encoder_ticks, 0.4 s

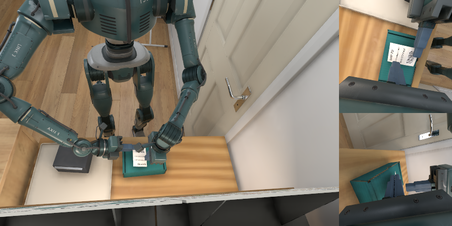R joints 61 42 -105 83 -3 30 -33, 451 -56 87, 13 91 -38, 5 38 92, 0. L joints 52 4 -54 64 55 -88 -59, 513 -21 106, -6 -27 -96, -97 24 0, 0. Torso joints 495. Base. Camera 763 -159 875, -46 32 -83, 36 92 16
2742,2525,848,2997,2012,2384,1668,0,2640,2093,1432,2772,2678,1047,1378,0,495,0,0,2048

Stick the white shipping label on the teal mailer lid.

2704,2517,878,2964,2022,2411,1633,0,2662,2015,1393,2674,2633,1073,1391,0,495,0,0,2048
